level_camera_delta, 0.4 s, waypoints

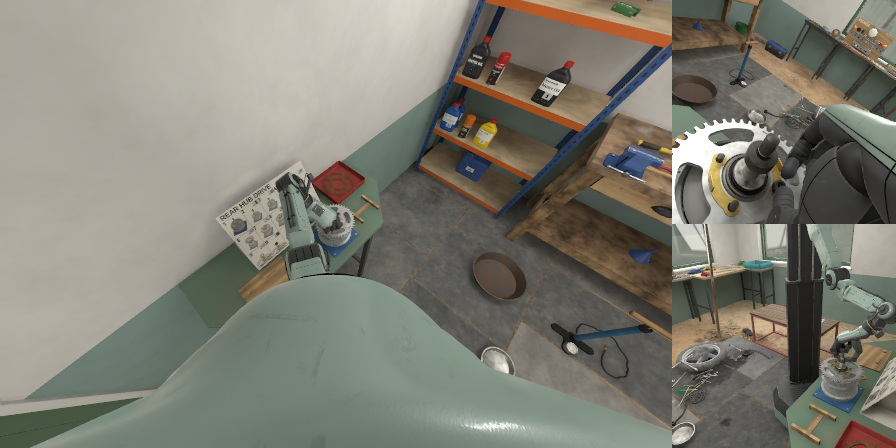R -28 845 520, 12 99 8, 83 -5 -56, 3, tips 22 40 128, 24 71 131, 8 53 77, -13 50 69. Base. Head -3 58. Camera 992, 0 85 53, 100 0 0

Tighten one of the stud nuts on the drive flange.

R502502500500438500503t501499500i499503500m499500511r500498509
